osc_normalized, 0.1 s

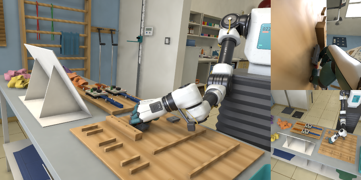R 578 -305 10, -21 -71 -67, 95 -31 3, 12, tips 17 28 106, 17 67 108, 6 43 74, -10 40 66, -21 39 59. Base. Camera 1136 125 315, -75 -61 -24, -64 76 7

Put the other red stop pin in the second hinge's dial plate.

[0.000, 0.000, 0.000, 0.000, 0.000, 0.000, 0.89, 0.000, 0.016, -0.001, 0.003, -0.016, 0.000, 0.000, 0.000, 0.000, 0.000, 0.000, 0.000, 0.000, 0.000, 0.000, 0.000, 0.000, 0.000]
